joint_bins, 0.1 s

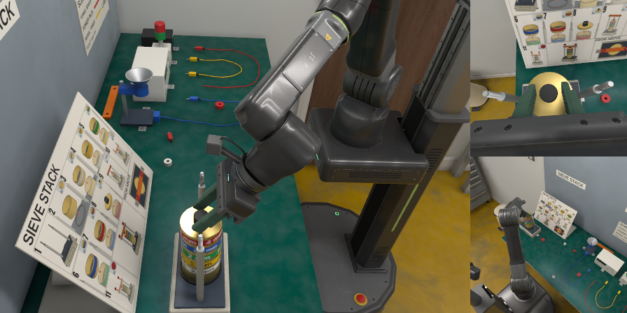R joints -50 39 74 141 -48 71, 498 440 1025, 61 1 -79, 2 -100 0, 40. Torso joints 476. Base. Camera 485 902 1602, -7 -73 -68, -100 3 6

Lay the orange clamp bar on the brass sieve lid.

126 124 130 128 126 128 93 128 128 128 128
